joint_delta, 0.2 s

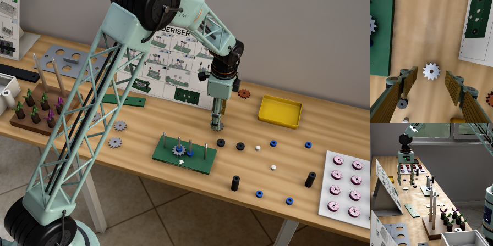R joints 25 36 106 0 38 65, 704 -317 60, 0 0 -100, 100 0 0, 71. Torso joints 19. Base. Camera -313 -502 1265, 61 19 -77, 31 -95 1

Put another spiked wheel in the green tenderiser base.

R500507502500491500500 B500500500
